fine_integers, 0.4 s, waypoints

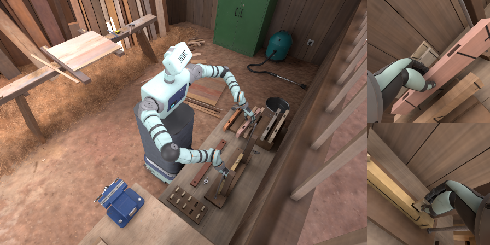R 609 -165 119, 6 -3 -100, 100 -1 6, 6, tips 12 30 104, 18 49 105, 4 49 107. L 525 306 155, 13 0 -99, -99 1 -13, 17, tips 12 -34 104, 18 -63 105, 3 -64 106. Base. Camera 710 -736 1286, -38 51 -77, 80 60 0
60890,-16484,11854,21825,21643,289,617,1242,3023,10445,1779,4881,10535,372,4918,10656,52452,30567,15540,-21514,21631,-1382,1750,1154,-3362,10417,1777,-6314,10497,293,-6430,10642,0,0,0

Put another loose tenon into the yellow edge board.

60881,-16404,11594,21849,21480,377,0,1237,3638,10312,1818,4574,10482,381,4591,10531,52441,30553,15616,-21511,21629,-1390,240,1305,-4855,9788,1787,-5493,10338,316,-5861,10519,-1,1,1
